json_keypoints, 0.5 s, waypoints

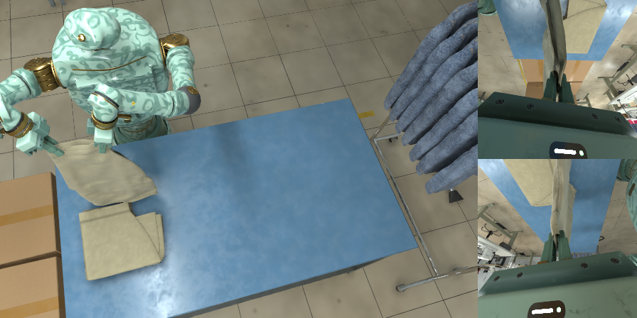R 450 -182 483, 22 40 -89, -98 8 -20, 6. L 465 -61 470, 13 -32 -94, 98 -13 18, 6. Base. Camera 1048 144 1497, -39 16 -91, 28 96 6
{"right": {"points": [423.7, -230.6, 589.1, 462.6, -183.2, 485.2, 437.1, -181.0, 479.9]}, "left": {"points": [449.9, -22.3, 582.3, 477.9, -62.4, 472.0, 452.2, -59.1, 467.4]}, "base": [0.0, 0.0, 0.000]}

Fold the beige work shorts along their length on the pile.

{"right": {"points": [462.7, -230.8, 571.7, 507.5, -184.5, 469.6, 482.3, -182.1, 463.0]}, "left": {"points": [491.6, -21.5, 563.9, 524.9, -62.7, 455.4, 499.4, -59.3, 449.5]}}
